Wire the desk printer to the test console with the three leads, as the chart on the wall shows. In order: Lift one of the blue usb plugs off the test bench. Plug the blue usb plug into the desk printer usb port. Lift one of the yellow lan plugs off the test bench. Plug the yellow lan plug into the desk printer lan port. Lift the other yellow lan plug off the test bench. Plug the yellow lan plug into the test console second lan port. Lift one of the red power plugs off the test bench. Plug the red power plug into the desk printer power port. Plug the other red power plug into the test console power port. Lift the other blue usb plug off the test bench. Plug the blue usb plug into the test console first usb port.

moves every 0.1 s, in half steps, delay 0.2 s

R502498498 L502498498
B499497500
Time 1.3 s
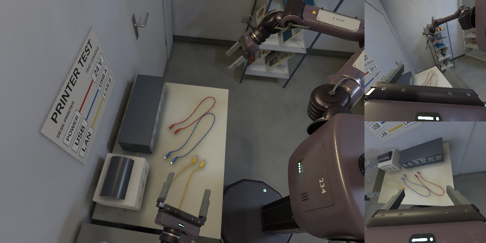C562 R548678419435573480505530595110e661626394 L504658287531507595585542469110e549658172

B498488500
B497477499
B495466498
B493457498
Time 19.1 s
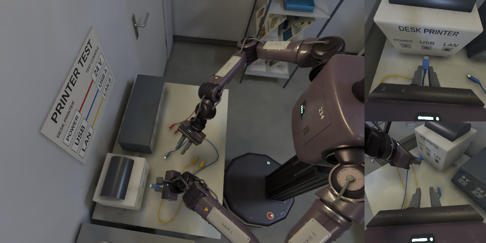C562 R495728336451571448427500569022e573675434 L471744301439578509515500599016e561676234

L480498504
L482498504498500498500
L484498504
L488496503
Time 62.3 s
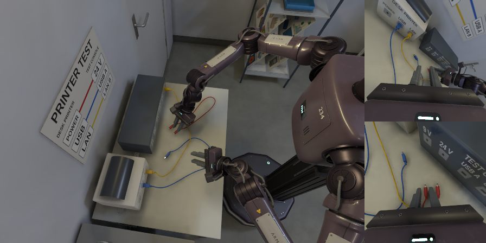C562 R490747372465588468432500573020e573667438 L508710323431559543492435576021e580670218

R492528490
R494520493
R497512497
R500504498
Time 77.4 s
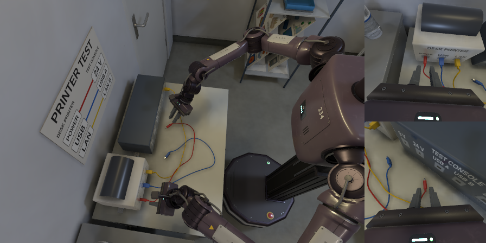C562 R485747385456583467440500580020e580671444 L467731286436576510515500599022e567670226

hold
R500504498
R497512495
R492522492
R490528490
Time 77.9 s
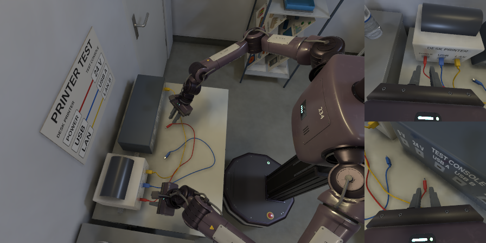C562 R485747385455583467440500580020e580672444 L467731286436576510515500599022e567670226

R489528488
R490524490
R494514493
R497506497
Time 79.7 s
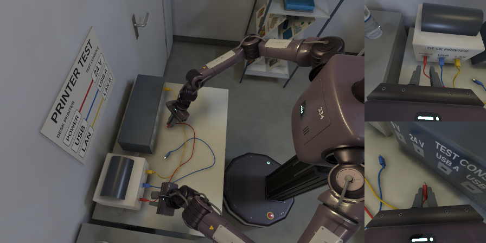C562 R481754382455583466440500580011e577675439 L467731286436576510515500599022e567671226

R513470483500524500500
R509476477500530500500 L502498500
R508478472500534500500
R510480471500534500500
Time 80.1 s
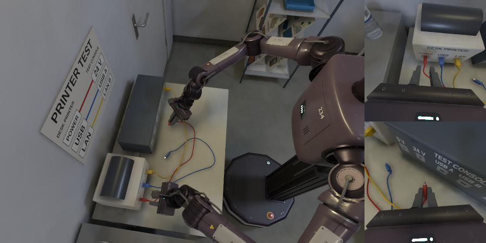C562 R484746380451583472450500587011e579673441 L468731286436576509515501599022e567671226

R510480471500534500500
R510480471500534500500
R510480471500534500500
R510480473500534500500
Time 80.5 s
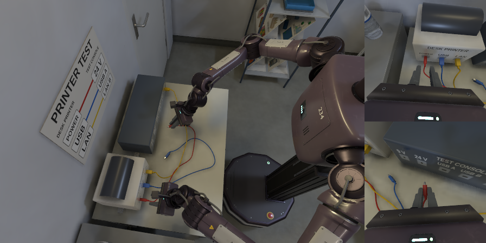C562 R485742374446583486475500597011e577675438 L467731286436576509515501599022e567671226

R510482473500534500500
R507486476500530500500
R500496482502526500500
R486512491502518500500
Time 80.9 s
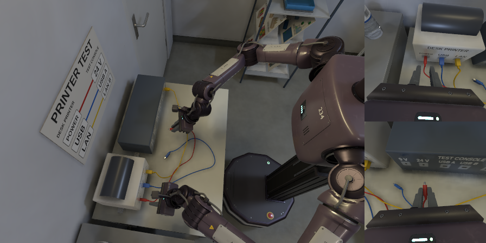C562 R487738367444583500500501600011e573679430 L467731286436576509515501599022e567670226

R475526499500510500500
R470524505
R471516507
R479508507
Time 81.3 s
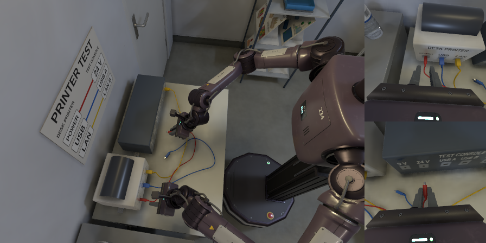C562 R484740364445583509515500599011e569680422 L467731286436576509515501599022e567671226

R488500503
hold
hold
hold
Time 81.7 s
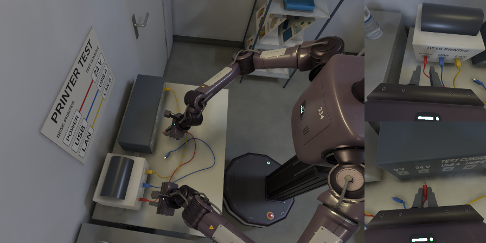C562 R479743365445583508515500599011e567679420 L467731286436576509515501599022e567670226

hold
R498500502
R493500504
R484498504
R479498505500498498500
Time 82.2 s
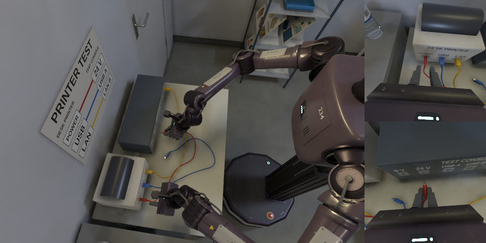C562 R478743365445583508515500599011e567679420 L467731286436576509515501599022e567670226

R477498507
R479498505
R482498504
R487496505
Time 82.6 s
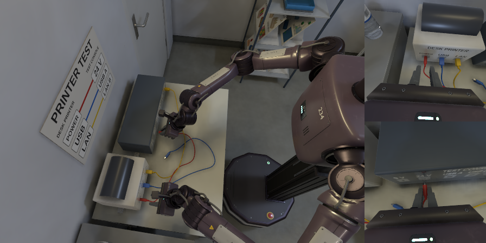C562 R473743366446584508514500599011e565678417 L467731286436576509515501599022e567670226

R493498504
R493498504
hold
R495498503
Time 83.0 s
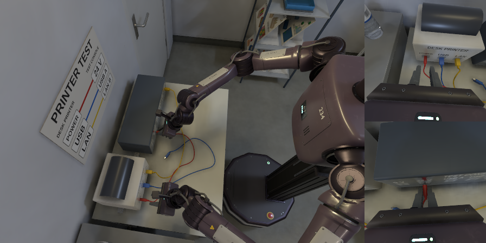C562 R470743366446584508514500599011e564677416 L468731286436576509515501599022e567670226

hold
hold
R491498504
R487498505
R482498504
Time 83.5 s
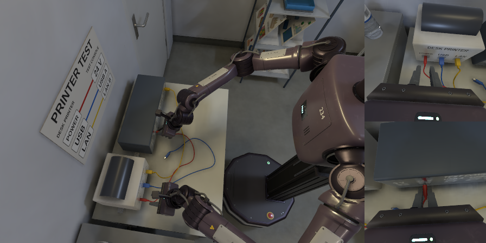C562 R470743367446584508514500599011e564676415 L468731286436576509515501599022e567671226

R480498504
hold
R495498503
R500498502
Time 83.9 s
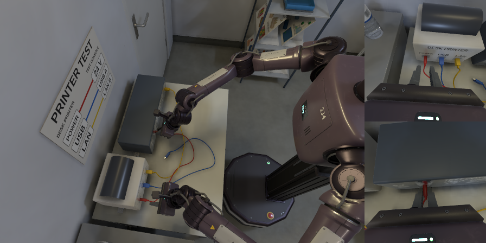C562 R468743367447584508514500599011e563676413 L468731286436576509515501599022e567671226

R505498503
R506498501
hold
hold
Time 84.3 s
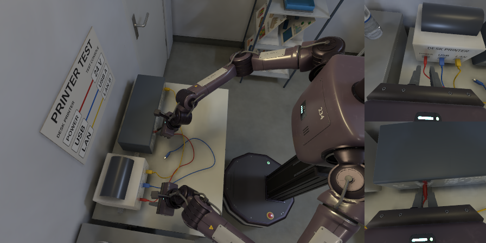C562 R468743367446584508514500599011e563676415 L467731286436576509515501599022e567671226

hold
R506498501500500500512
hold
hold
hold
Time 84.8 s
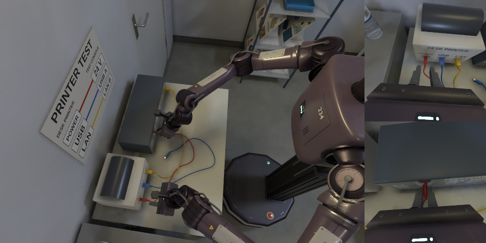C562 R468743367445583508514500599011e563676415 L467731286436576509515501599022e567670226

R503496503 L503498503500498500495
R507492503 L502498510502494498500
R513482501 L505498521502490498500
R523464501 L510500537502482498500
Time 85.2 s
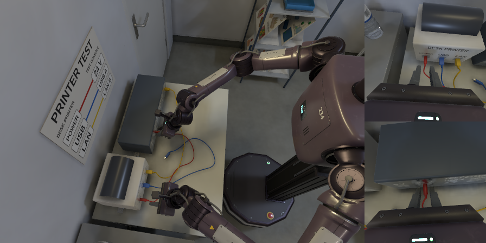C562 R469743367446583508514500599023e564676415 L468731286436576509514501599022e567671226

R534444498498500500500 L514502552501472496500
R550434503496496501500 L516500560501466494500
R561434509493490504503 L516500564503466493500
R572440519485482505500 L517504566503466493500
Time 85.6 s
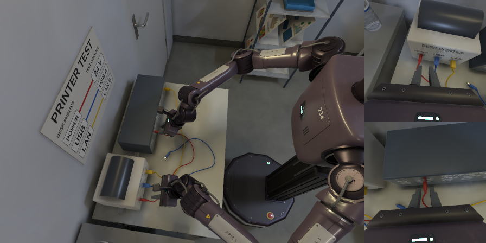C562 R473736366445583507514501599023e565676419 L469732293438578501500499600017e562675232

R581450525480476504500 L517504566501464494500
R587456530479474507500 L518502564501464494500
R589458529477474507500 L518502564503464495500e482534623
R586458526477474507500 L518502564503464495500e499540631
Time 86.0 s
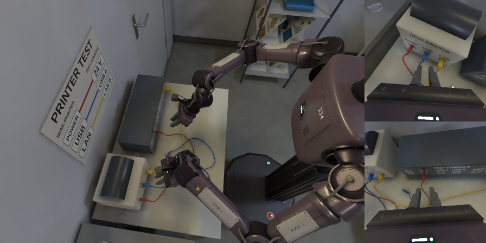C562 R488723370442581492502511599023e575676435 L472733307443581487474498596017e554684252

R579460523479474507500 L518504564503464493500e513536630
R559470517485480505500 L520506563503464493500e517522611
R537480508490488502500 L522504563501466494500e511506584
R516490500494492501500 L521504559501466494500e501490567
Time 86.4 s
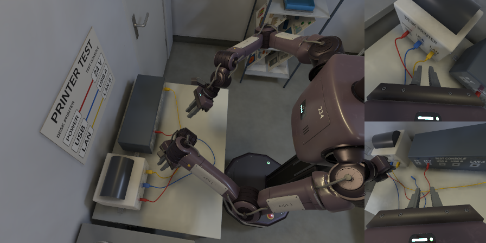C562 R507714376442575468482526595026e596673454 L475733322453584475449497586017e554693280

L519504555503466495500e491476559
R502498498500500500500 L513510550503470495500e484468549
L511520541501474496500
L507534521502484498500
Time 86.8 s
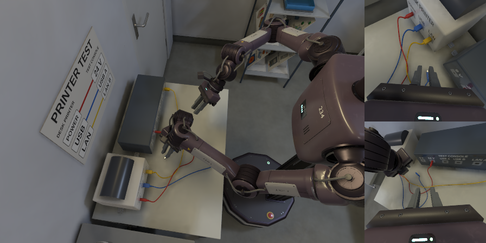C562 R511712377443572461476530592026e603670458 L479735336465587465428499569017e555692297

L500544502502494500500
L498536492502498502500
L500524490
L501510494
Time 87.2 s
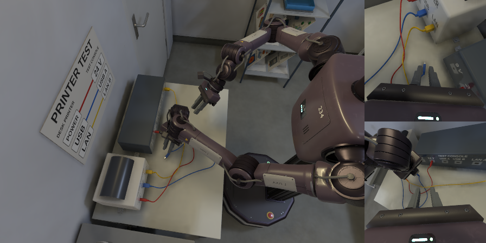C562 R511712378443572461476530592026e603670458 L480742342473588461419501559017e553687301

hold
hold
L504498499
hold
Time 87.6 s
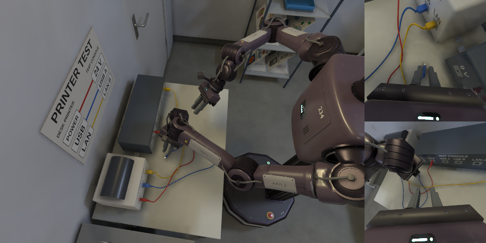C562 R511711377443572461476530592026e603670458 L480746341472588461419500559017e552687300

hold
R501498494 L503498495
hold
R501500496 L503498495
hold
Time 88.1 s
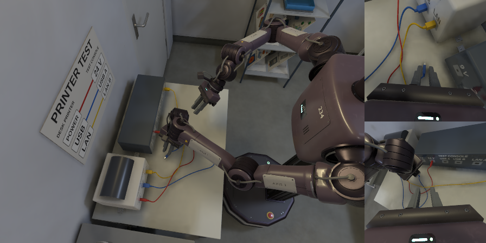C562 R511711377443572461476530592026e603670458 L480746341472588461419500559017e552687300

hold
hold
L503504495
L500510490502500500500
L495520485503500497500
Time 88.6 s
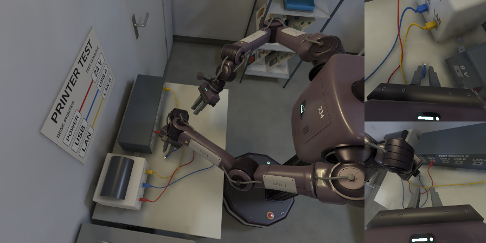C562 R511712377443572461476530592026e603670458 L480746341472588461419500559017e552687300

L494526483
L494526483
L495524485502500500500
L496516491
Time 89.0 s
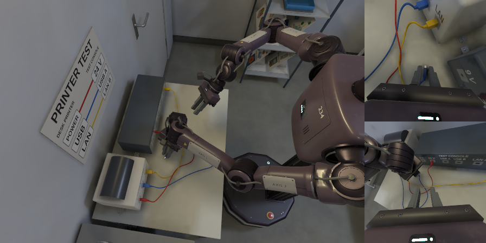C562 R511712377443572461476530592026e603670458 L479750339473589462419500559017e551687299

L501508494
hold
hold
hold
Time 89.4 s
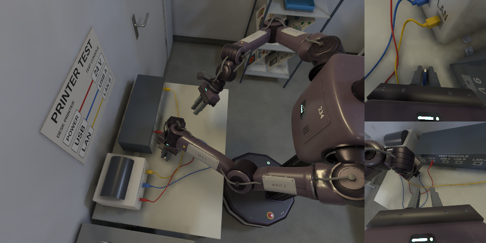C562 R511712377443572461476530592026e603670458 L477754337474589463419500559017e551686298

L503498497500500500483
hold
hold
hold
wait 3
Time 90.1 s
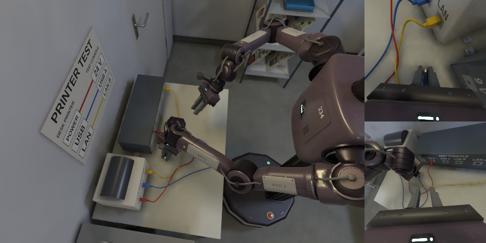C562 R511712377443572461476530592026e603670458 L477755336474589463419500559009e551686298

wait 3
R500498492 L503494493
R497500486498500498500 L501490485
R491504477497498497500 L498486472
R487508468495498495500 L497480460
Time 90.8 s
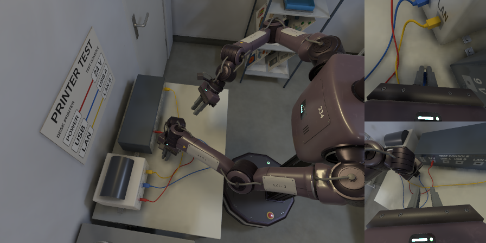C562 R511712376443572461476531592026e602671457 L477754336473589463419500559008e551686297

R483510461495498495500 L497470460
R482510457495496495500 L498460466500500500500
R482508457493496495500 L501444479
R483508459493498495500 L502432491
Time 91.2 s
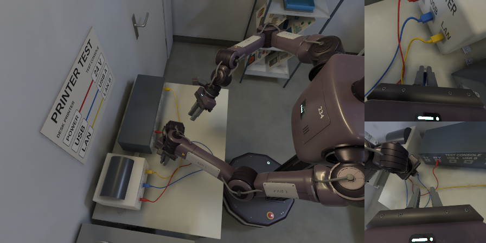C562 R507714369446573457475535590026e597674454 L476749328473589463419500559008e551689292

R483508463495498495500 L504434501502502502500
R486508466495496495500 L506442507507506505500
R490504474495498497500 L509460512515508511500
R494500483498500498500 L512478516520512516500
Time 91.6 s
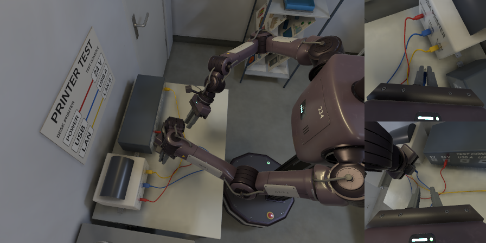C562 R503716361450573452475540588026e589677448 L476735327472590466420498560008e554691294

L514488517522514518500
L515490521524516517500e519524449
L515492523527516519500e514518435
L513492524527516519500e506506425
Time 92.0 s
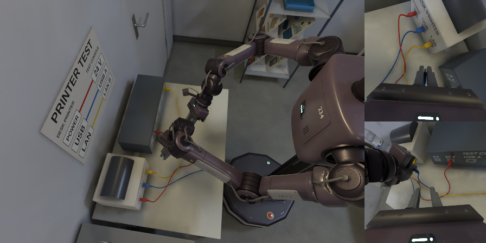C562 R501717358452573451475542587026e587678445 L478731331459589483427479566008e559697290

L513490524526516517500
L513488524527516519500
L515490523527516519500
L517490523527516519500
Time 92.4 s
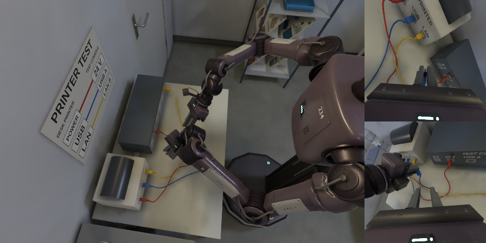C562 R501717358452572451475542587026e587678445 L480729337446584505440457567008e562700275

L517488523527516519500
L515488523527518519500
L513488524527518519500
R502500500 L515486521527516519500
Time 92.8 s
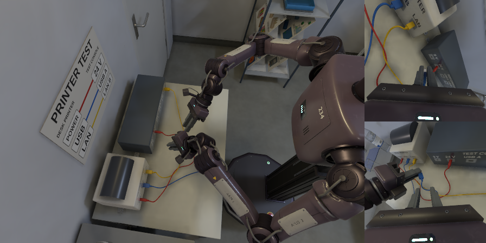C562 R501717358452573451475542587026e587678445 L484727342437572528456436563008e564696255

L517486521527516521500
L517486521527516521500
L517486521525514519500
L515486519522512518500
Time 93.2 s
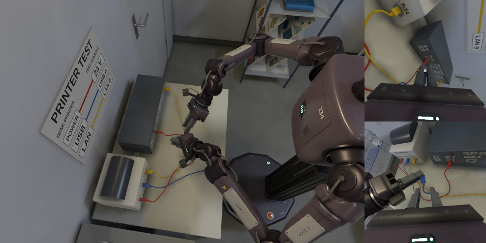C562 R501717358452573451475542587026e587678445 L487724348433555550473420553008e569693243

L513490513517510513500
L508494506512506508500
L505496503
L504498501500502502500
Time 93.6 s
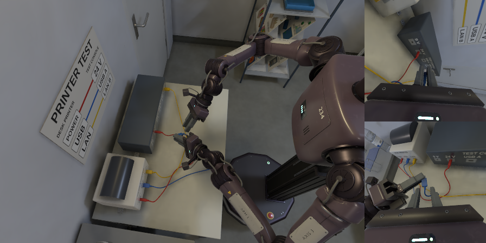C562 R501717358452573451475542587026e587678445 L490722351432539562487410542008e574694239

hold
L502498500500500500500
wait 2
L500500502
R502498502 L501500504
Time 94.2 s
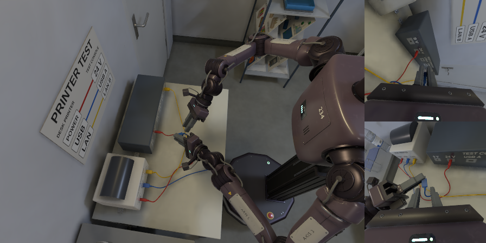C562 R501717358452573451475542587026e587678445 L490722351433537564488409541008e574694239

hold
hold
hold
R502502498
R497508495498498502500
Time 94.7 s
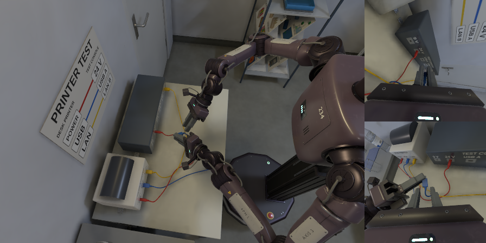C562 R501717358452573451475542587026e587678445 L490722352433537564488410541008e574694240

R492516490
R489520486500498500500
R488520484500498500500
R489516486
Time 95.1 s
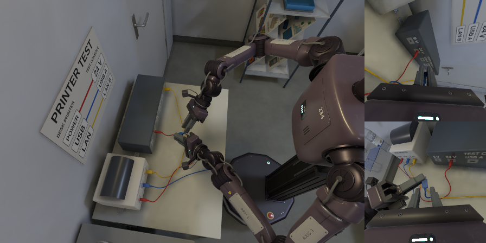C562 R500719357451572450474543587026e587679444 L490722352433537564488410541008e574694240

R494512491
R499506494
hold
hold
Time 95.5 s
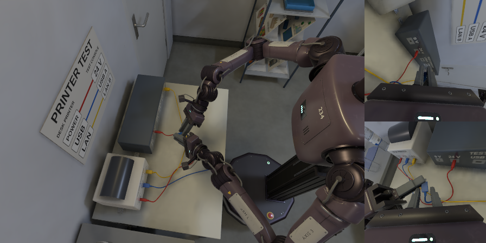C562 R497723354452572450473543586026e585681441 L490722352433537564488409541008e574694240

R502498500500500500474
hold
hold
L502498500
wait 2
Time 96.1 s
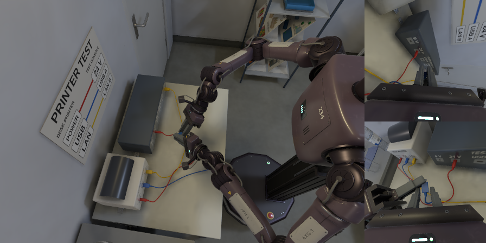C562 R497723354452572450473543586026e584681441 L490722352433537564488409541008e574694240

hold
hold
L502498500500500500514
hold
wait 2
